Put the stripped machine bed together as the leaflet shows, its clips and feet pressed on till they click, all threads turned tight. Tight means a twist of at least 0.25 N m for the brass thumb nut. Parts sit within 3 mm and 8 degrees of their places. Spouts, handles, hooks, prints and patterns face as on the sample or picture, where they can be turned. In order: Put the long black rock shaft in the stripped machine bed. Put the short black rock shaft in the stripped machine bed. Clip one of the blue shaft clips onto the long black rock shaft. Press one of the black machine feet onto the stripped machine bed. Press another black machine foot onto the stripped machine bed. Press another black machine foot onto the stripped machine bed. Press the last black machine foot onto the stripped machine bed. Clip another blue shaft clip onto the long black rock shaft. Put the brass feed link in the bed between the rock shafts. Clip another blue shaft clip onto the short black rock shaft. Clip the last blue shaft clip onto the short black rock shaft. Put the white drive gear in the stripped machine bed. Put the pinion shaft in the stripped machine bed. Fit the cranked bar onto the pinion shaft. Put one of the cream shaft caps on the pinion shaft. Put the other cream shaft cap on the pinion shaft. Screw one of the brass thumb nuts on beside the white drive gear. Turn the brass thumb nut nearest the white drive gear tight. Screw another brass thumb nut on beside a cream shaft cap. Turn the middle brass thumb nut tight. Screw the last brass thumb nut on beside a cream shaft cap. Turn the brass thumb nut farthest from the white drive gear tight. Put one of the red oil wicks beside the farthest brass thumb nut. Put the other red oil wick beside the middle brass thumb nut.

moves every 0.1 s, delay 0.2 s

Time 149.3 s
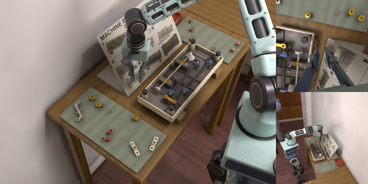C553 R498749454500600500401500517021e580643464

R453506482500485501500e458520492
R453506482500485501500e458521489
R453507482501485501500e460521486
R453508482501485501500
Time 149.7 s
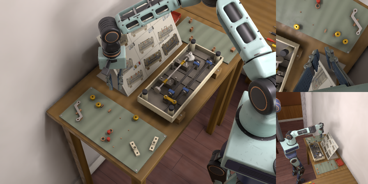C553 R475751444500600499400500490021e557655460

R454509483500485501500
R454511483500484501500
R456514484501485501500
R462517486501487501500e467527474
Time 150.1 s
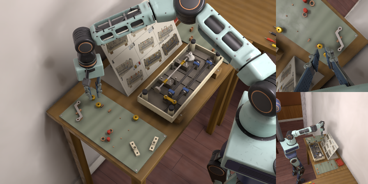C553 R457755437501600499405500470021e543662453

R473517490500490501500
R485515495500493501500
R494511499501496501500
R498506500
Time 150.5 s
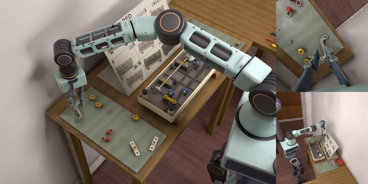C553 R442763432501600499412500453021e527675440

R500503500500500501500
hold
hold
hold
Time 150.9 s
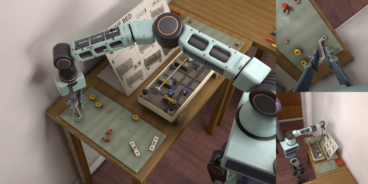C553 R442765432500600500413500451021e527676440

hold
R500504500
R499508500
R499511500
R500511500
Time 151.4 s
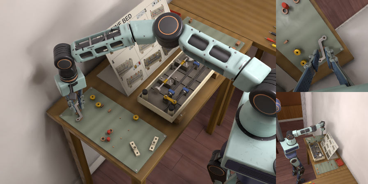C553 R442766432500600500413500451021e527676440

R500509500
R500506500
R500503500
hold
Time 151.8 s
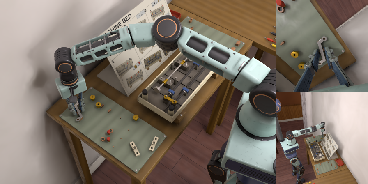C553 R441770432500600500413500451021e526678440

hold
R500503500500500500490
R500503500500500500490
R500503500500500500490
R500502500500500500489
hold
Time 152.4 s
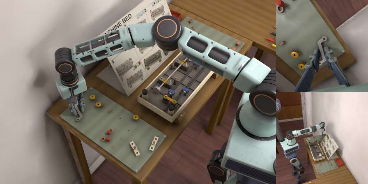C553 R442770432500600500413500451011e526678440

hold
hold
hold
R500498500
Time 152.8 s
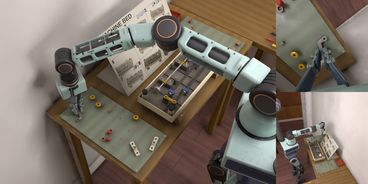C553 R441770432500600500413500451008e526678440

R500492500
R506481501e508490508
R516470503
R528467505
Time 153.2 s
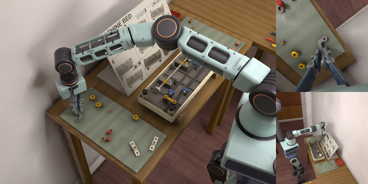C553 R442768431500600500413500451008e528676441

R540471507
R546477509e540472528
R550481511e543475527
R550484512e542477522
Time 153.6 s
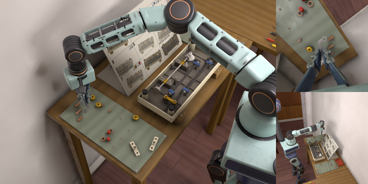C553 R456755434499600501413499451008e542662453

R550486513e544478519
R551488515e546480516
R552489517e548482514
R551491518e548484511
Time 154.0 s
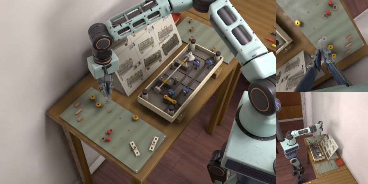C553 R478748440499600500413499451008e562652462

R551492519e549485508
R549492519e548488505
R549493521e549489502
R549494523e549491500
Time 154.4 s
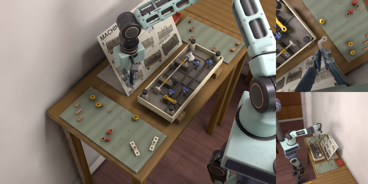C553 R497744447499600500413499451008e579646465

R549496524e548494498
R547499526e546496496
R547501528e545499494
R542506527e539503495
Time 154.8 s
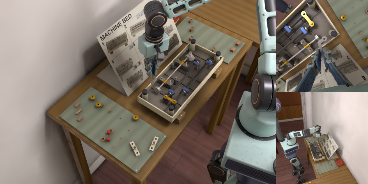C553 R519742457499600500413499451008e601642465

R536515524e530508497
R525519518
R513517510
R504512503
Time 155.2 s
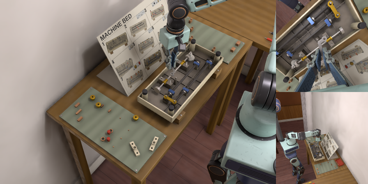C553 R537745468499600500413499451008e619644463

R500507500
R499503500
R500501500
hold
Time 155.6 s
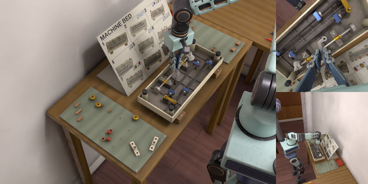C553 R540751471500600500413500451008e621646464

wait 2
R500501500
R499502500
R499503500
R500503500
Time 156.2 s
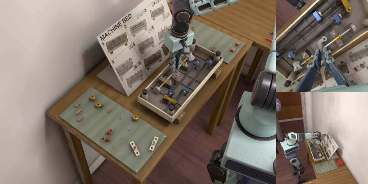C553 R540751471500600500413500451008e620646464

R500505500
R500506500
R500507500
R500506500
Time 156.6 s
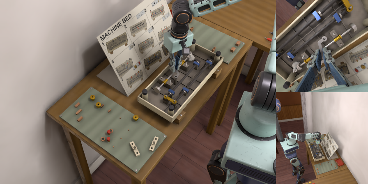C553 R540753471500600500413500451008e620647465

R500504500e501506503
Re501504502
hold
hold
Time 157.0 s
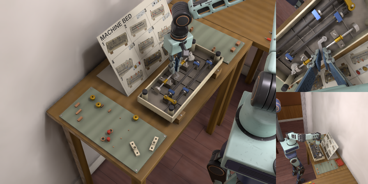C553 R540755471500600500413500451008e620648466

R500501500500500500521
hold
hold
hold
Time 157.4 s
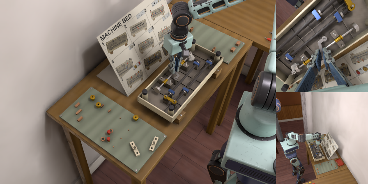C553 R540755471500600500413500452014e620648466

hold
hold
R500497500
R500491500
R496485493
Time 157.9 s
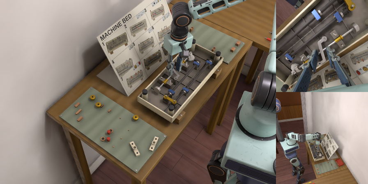C553 R540755471500600500413500451029e620648466

R490480481
R484483469500501500500e487487496
R479489460e479490499
R476496455e472492501
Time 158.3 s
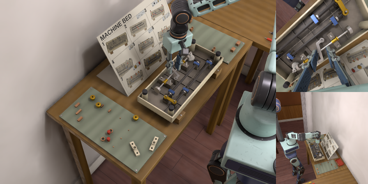C553 R538749467499600500413500451029e619644464

R475500453500501500500e467493501
R476502454e464495501
R476503454499501500500e462496500
R476504454e460498498
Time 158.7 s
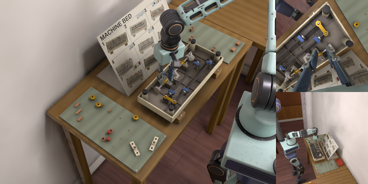C553 R527747445500600501412500453029e602639463

R476506453499501500500e457500497
R476507453e455501495
R476507455499501501500e455502492
R476508455e454504489
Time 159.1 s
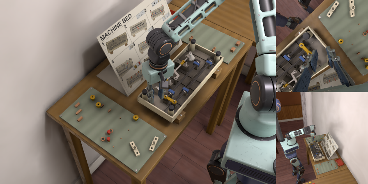C553 R518748427500600500411501454029e588639462

R477510455499501501500e454507487
R477513456499502500500e454510486
R478515458e454512483
R481517463e460513483
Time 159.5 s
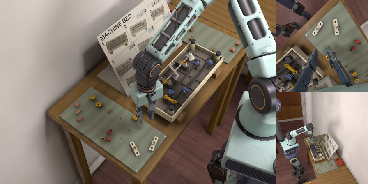C553 R507753405500600500410500456029e561641455

R486518473500500501500e470513487
R491516483e480511492
R496512492e489508497
R499508497
